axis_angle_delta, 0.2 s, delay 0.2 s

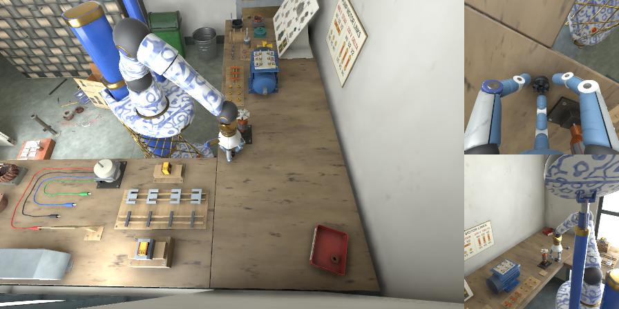R 500 64 20, -1 0 -100, -60 80 1, 42, tips 0 -29 147, 25 14 147, -25 15 147. Base. Camera 860 -264 812, -38 35 -86, 74 67 -5

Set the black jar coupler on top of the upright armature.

position: 0.0 0.0 -0.4; rotation: 0.05 -0.75 0.66 0.4; gripper: 4.0; thumb: 0.0 0.2 0.0; index: -0.2 -0.1 0.0; middle: 0.2 -0.1 0.0
base: 0.0 0.0 0.0
